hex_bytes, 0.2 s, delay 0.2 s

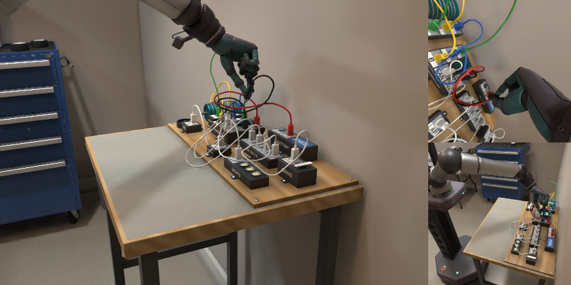R 77 209 963, 33 86 -38, 75 1 66, 0, tips 16 36 124, 16 57 126, 7 45 62, -10 43 56, -22 42 51. Base. Camera 1190, -1 34 94, 100 2 0

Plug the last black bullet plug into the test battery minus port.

8318C89537AE6F07BBFFF800800800800800800800800800800800800800800800800800800
